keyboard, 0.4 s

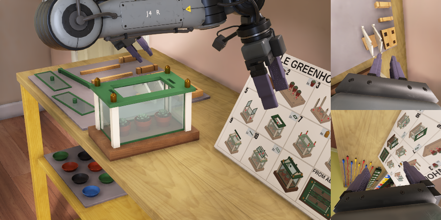R 228 427 1012, 35 92 -15, 39 0 92, 94. L -65 512 1517, 52 80 32, 83 -56 4, 26. Base. Camera 688, 0 42 91, 100 0 0

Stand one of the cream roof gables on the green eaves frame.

L> d12 f25 w49 k13 q12 j14
